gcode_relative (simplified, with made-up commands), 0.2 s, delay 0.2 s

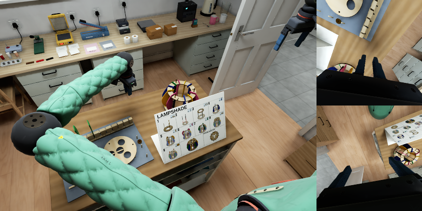R 630 -392 536, 0 0 -100, 0 100 0, 110. L 846 323 230, 1 0 -100, 92 40 0, 21. Base. Camera 107 410 970, 61 -22 -76, -31 -95 3

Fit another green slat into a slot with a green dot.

T1 G91 G1 X-0.2 Y0.7 Z0.3
T2 G91 G1 X-14.2 Y47.2 Z-0.5 A0.0 B-0.1 C14.5 S21.1
